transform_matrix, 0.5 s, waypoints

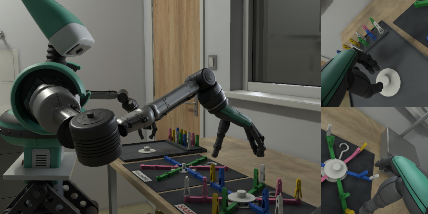R 524 -285 187, 0 0 -100, 100 0 0, 96, tips 15 -12 123, 21 106 124, 4 106 125, -13 107 122, -28 104 102. L 360 498 79, 0 0 -100, -99 -16 0, 26, tips 15 -26 125, 23 -67 126, 6 -67 126, -10 -40 66, -21 -39 60. Base. Camera 188 -1243 441, 14 98 -13, 99 -14 -2
right matrix: -0.001 1.000 -0.003 0.524 1.000 0.001 0.001 -0.285 0.001 -0.003 -1.000 0.187; gripper: 0.096; thumb: 0.015 -0.012 0.123; index: 0.021 0.106 0.124; middle: 0.004 0.106 0.125; ring: -0.013 0.107 0.122; little: -0.028 0.104 0.102
left matrix: 0.158 -0.987 0.002 0.360 -0.987 -0.158 -0.002 0.498 0.003 -0.001 -1.000 0.079; gripper: 0.026; thumb: 0.015 -0.026 0.125; index: 0.023 -0.067 0.126; middle: 0.006 -0.067 0.126; ring: -0.010 -0.040 0.066; little: -0.021 -0.039 0.060
base: 0.000 0.000 0.000

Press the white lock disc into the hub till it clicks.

right matrix: -0.001 1.000 -0.002 0.524 1.000 0.001 0.001 -0.285 0.001 -0.002 -1.000 0.187
left matrix: 0.162 -0.987 0.004 0.360 -0.987 -0.162 -0.003 0.498 0.004 -0.004 -1.000 0.065; little: -0.021 -0.039 0.059
